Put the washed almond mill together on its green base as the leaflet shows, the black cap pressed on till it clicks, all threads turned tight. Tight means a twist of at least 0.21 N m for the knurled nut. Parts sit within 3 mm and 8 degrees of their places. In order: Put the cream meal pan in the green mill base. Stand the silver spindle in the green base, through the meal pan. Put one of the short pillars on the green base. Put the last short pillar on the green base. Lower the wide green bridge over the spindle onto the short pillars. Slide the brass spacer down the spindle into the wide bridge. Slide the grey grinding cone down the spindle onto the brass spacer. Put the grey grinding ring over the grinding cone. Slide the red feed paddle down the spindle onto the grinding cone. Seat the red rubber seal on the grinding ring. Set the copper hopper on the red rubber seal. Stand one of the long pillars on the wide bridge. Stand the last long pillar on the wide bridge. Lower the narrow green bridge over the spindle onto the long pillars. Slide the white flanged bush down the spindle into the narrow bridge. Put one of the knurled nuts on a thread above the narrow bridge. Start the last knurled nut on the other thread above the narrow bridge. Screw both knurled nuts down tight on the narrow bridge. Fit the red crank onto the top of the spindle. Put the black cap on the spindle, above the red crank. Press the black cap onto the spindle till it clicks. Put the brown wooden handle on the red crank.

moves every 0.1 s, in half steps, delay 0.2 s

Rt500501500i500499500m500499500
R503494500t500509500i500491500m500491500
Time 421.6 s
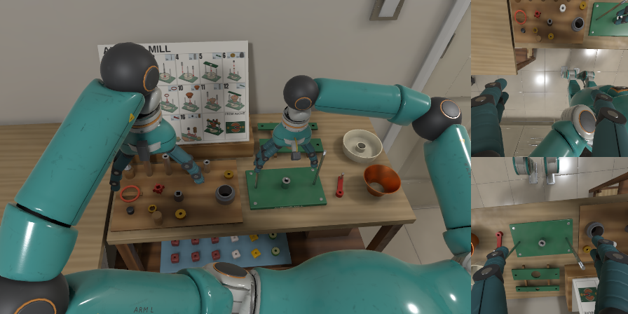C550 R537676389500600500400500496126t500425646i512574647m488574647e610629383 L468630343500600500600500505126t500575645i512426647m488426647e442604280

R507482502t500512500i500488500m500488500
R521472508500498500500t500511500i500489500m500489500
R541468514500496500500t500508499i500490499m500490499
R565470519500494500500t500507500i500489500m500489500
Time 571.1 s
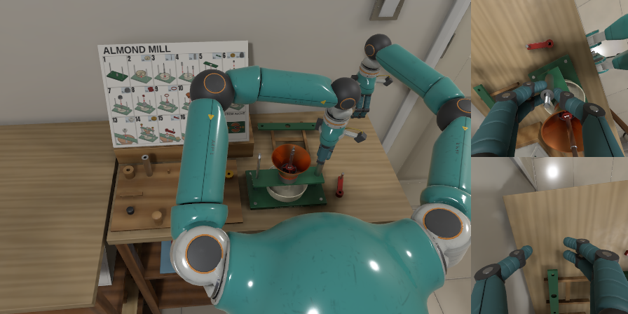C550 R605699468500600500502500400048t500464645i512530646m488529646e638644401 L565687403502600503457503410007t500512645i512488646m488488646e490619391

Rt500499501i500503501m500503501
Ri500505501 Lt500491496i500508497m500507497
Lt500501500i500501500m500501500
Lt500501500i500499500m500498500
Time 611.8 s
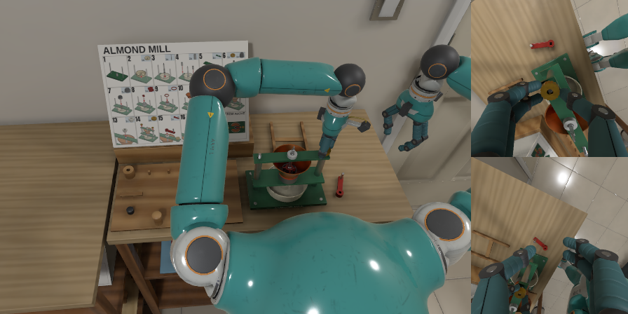C550 R611667406500600500552500415042t500470645i512529647m488529647e670631367 L565679404502600503458503409027t500524645i512479646m488482647e491615389

hold
L500498500
L500488500500498500500
L499472499500496500500
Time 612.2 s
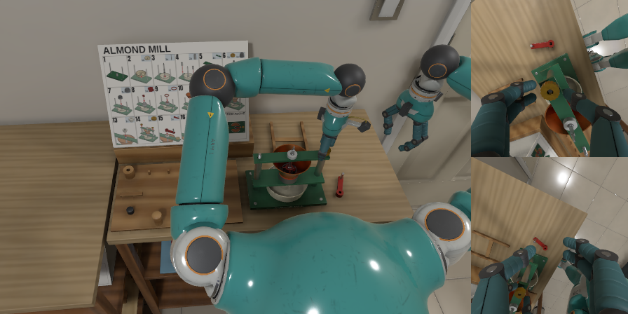C550 R611667406500600500552500415042t500470645i512529647m488529647e670631367 L565679404502600503458503409042t500530645i512471646m488471647e491615389

L497450497500482497500
L490430495500466497500
L476420492499450499500e481450468
L462418489499440499500
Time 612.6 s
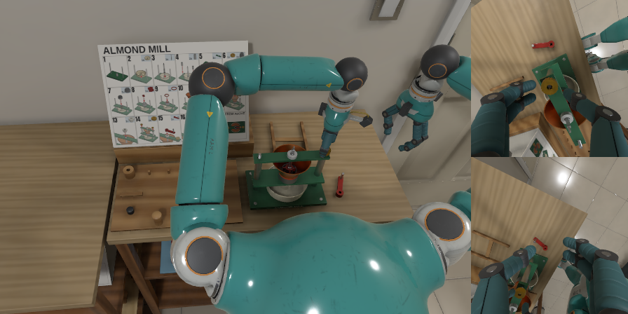C550 R611667406500600500552500415042t500470645i512529647m488529647e670631367 L565673404502600503463503407042t500530645i512471646m488471647e490612387

L450430484500434497500e454464472
L443446483500430497500e445480480
L437462483500430497500e442490486
L437472483501430499500e441492484
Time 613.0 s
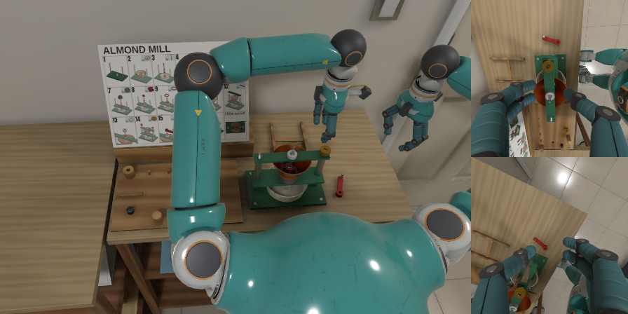C550 R611667406500600500552500415042t500470645i512529647m488529647e670631367 L557656402503600503505503400042t500530645i512471646m488471647e483602381

L437484483500430500500e443492480
L441490481500430497500e445498483
L443494483500430497500e445498480
L442498486501430499500e448504483
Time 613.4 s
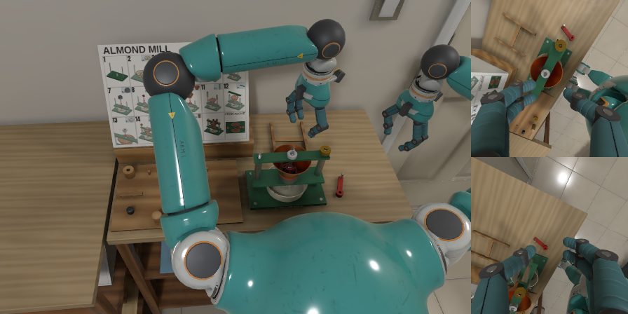C550 R611667406500600500552500415042t500470645i512529647m488529647e670631367 L544649398502600505555503416042t500530645i512471646m488471647e471600377

L444502484501430499500e451506483
L445504483501432499500e454502477
L447506484501430499500e457504480
L448510486503430500500e458510485
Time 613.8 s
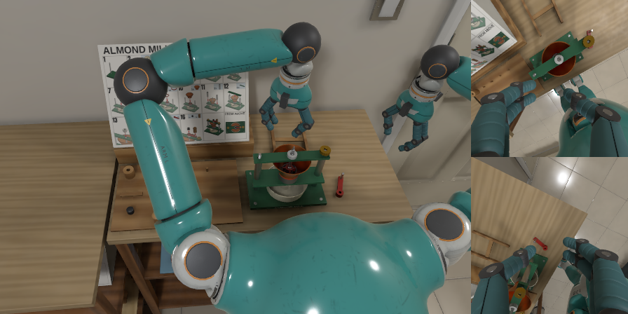C550 R611667406500600500552500415042t500470645i512529647m488529647e670631367 L531649394501600507590502456042t500530645i512471646m488471647e459601373

L448512486503430500500e461506479
L448514486501430501500e461510479
L451514486501430501500e462514483
L452518487503430500500e465510481
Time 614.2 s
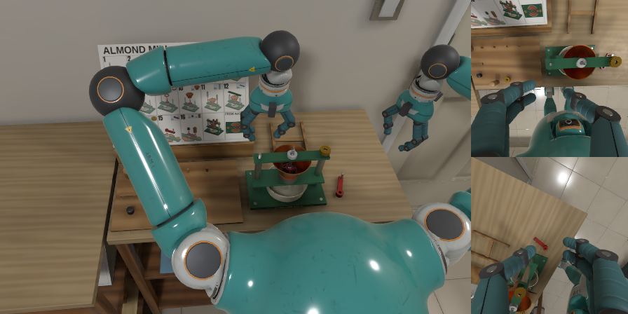C550 R611667406500600500552500415042t500470645i512529647m488529647e670631367 L519651391497600508600502506042t500530645i512471646m488471647e449602368

L452520487503430500500e465504472
L452520487501430501500e467512479
L454522486501430501500e468520486
L454522489501430501500
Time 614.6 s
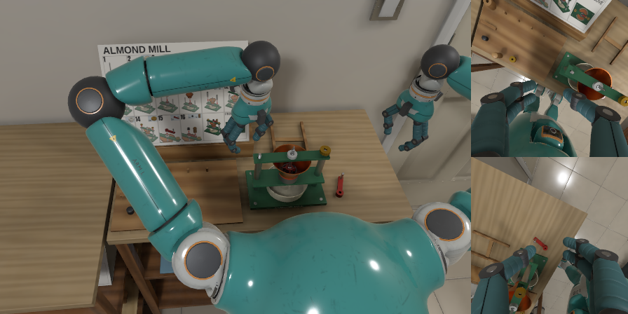C550 R611667406500600500552500415042t500470645i512529647m488529647e670631367 L508654388493600507583502556042t500530645i512471646m488471647e441604363

L454526489501430501500
L455528487501430501500
L455530487501430501500
L454530489500430503500
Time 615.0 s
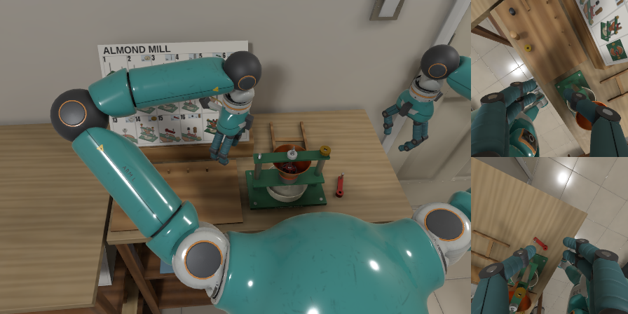C550 R611667406500600500552500415042t500470645i512529647m488529647e670631367 L498659385489599503544502590042t500530645i512471646m488471647e434608359

L454534489500430503500
L456536489500432503500
L455540487500430503500
L454544489500430503500
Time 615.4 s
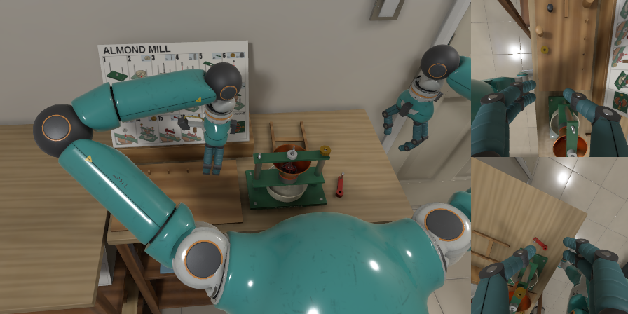C550 R611667406500600500552500415042t500470645i512529647m488529647e670631367 L488666382488599497493502600042t500530645i512471646m488471647e427612354

L456548489500430503500
L458552490500430503500
L458558490499430501500
L458564490499432501500
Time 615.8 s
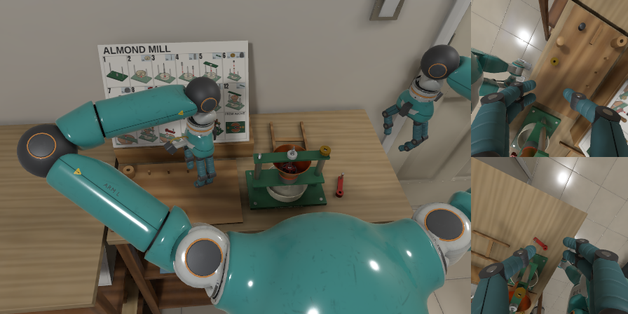C550 R611667406500600500552500415042t500470645i512529647m488529647e670631367 L479676379489599491443501582042t500530645i512471646m488471647e420618347

L461576490499432501500
L468582492499434501500
L476580495499444501500
L485572495500456503500
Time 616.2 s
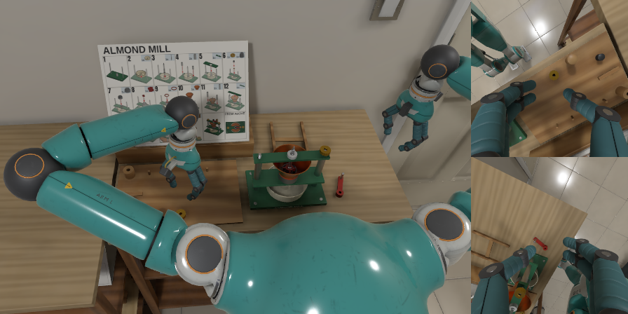C550 R611667406500600500552500415042t500470645i512529647m488529647e670631367 L470690377494599485410501543042t500530645i512471646m488471647e414626340

L493556498501472501500
L497538500500486500500
L500520500
hold
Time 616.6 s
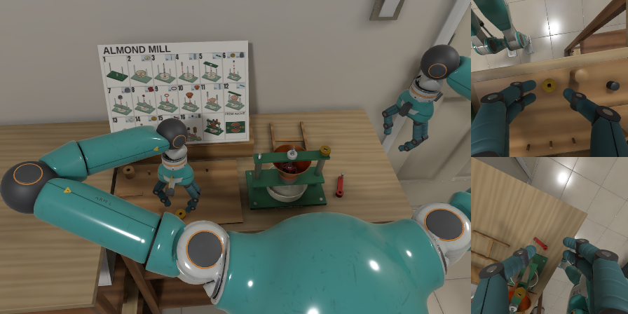C550 R611667406500600500552500415042t500470645i512529647m488529647e670631367 L466705376499598483401501510042t500530645i512471646m488471647e412631338

L500500500
hold
hold
L500508500
L500516503
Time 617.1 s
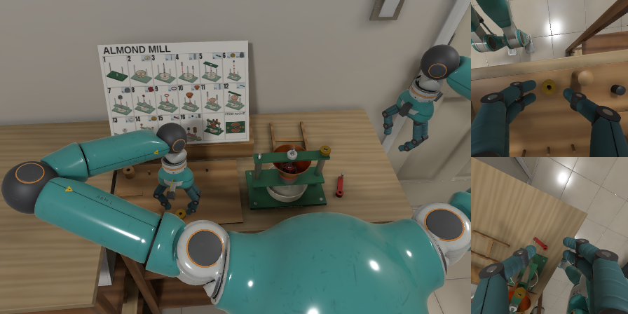C550 R611667406500600500552500415042t500470645i512529647m488529647e670631367 L466708376499598482400501509042t500530645i512471646m488471647e412632339

L500528503e502500511
L499534501e502502511
L500530500e503500509
L500522500
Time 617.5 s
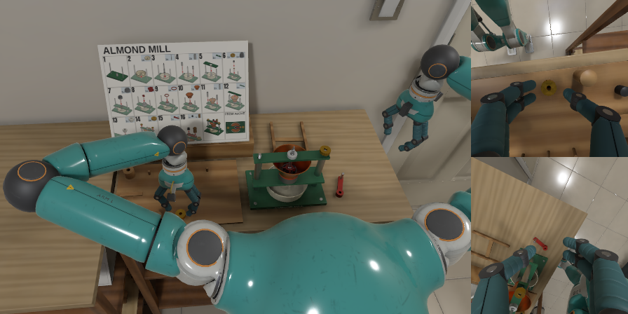C550 R611667406500600500552500415042t500470645i512529647m488529647e670631367 L466711376499598482400501509042t500530645i512471646m488471647e412632340

hold
hold
L500500500
hold
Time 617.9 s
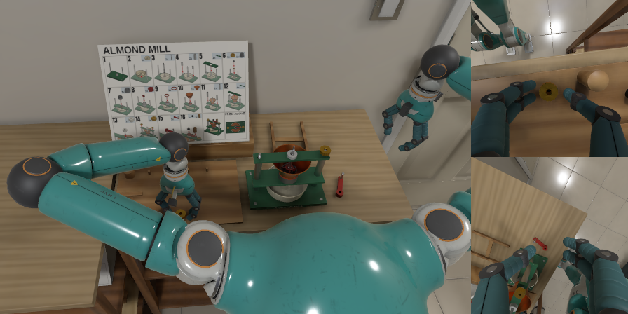C550 R611667406500600500552500415042t500470645i512529647m488529647e670631367 L466716376499598482400501509042t500530645i512471646m488471647e412632342

Lt500497500i500504500m500504500
Lt500496500i500505500m500505500
Lm500505500
Lt500496500i500505500m500505500
Lt500496500i500505500m500505500
Li500505500m500505500
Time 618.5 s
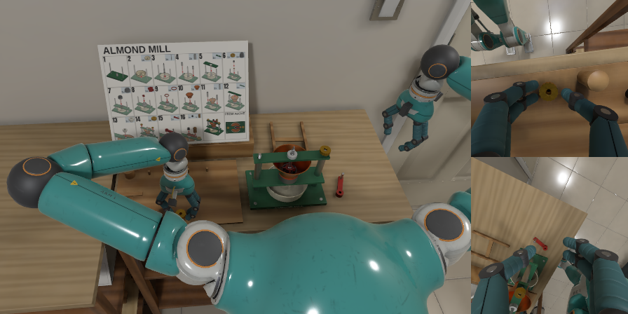C550 R611667406500600500552500415042t500470645i512529647m488529647e670631367 L466716376499598482400501509034t500527645i512476646m488475647e412632342

Lt500496500i500505500m500505500
Lt500496501i500505500m500505500
Li500505500m500505500
Lt500501500i500501500m500501500
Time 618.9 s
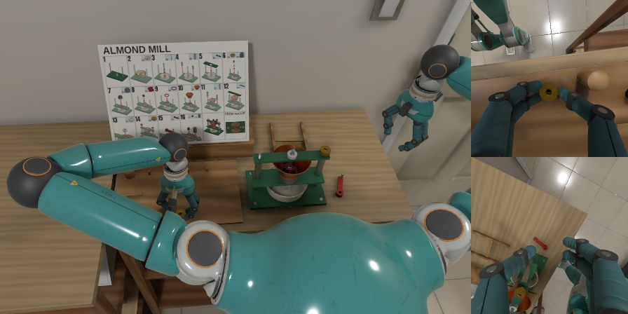C550 R611667406500600500552500415042t500470645i512529647m488529647e670631367 L466716376499598482400501509025t500522645i512481647m488481647e412632342

Lt500494497i500504498m500504498
Lt500488495i500508497m500508497
R500498500 L500500500t500484494i500511496m500511496
R497488500500498500500 L500488500
R492474500500496500500 L501472501i500511496m500512496
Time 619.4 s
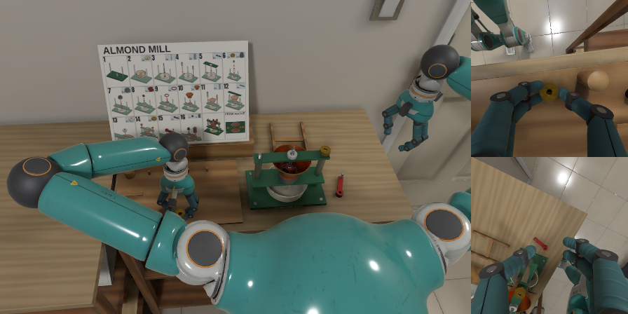C550 R611667406500600500552500415042t500470645i512529647m488529647e670631367 L466716376499598482400501509022t500521645i512482646m488483647e412632342

R473462498500490500500 L508452503i500512496
R451458497500484500500 L518436508
R425464499500476500500e449482562 L532422514m500511496
R405474499499468499500e433478572 L546414520
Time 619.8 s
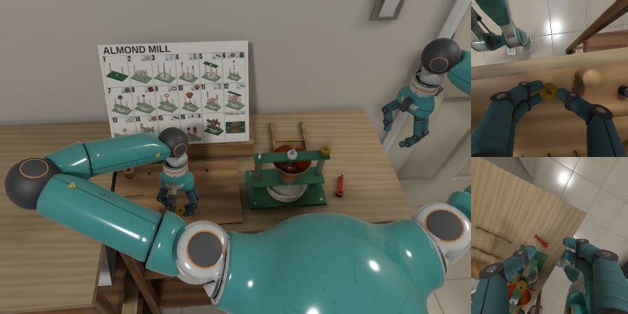C550 R608662406500600500555500417042t500470645i512529647m488529647e668630370 L467710376499598483400501509021t500520645i512482646m488483646e412631340

R400488498499464499500 L557416526
R400502498500462500500 L566420529
R400516498501462501500 L573424531
R404528497501466501500e423502553 L575430533
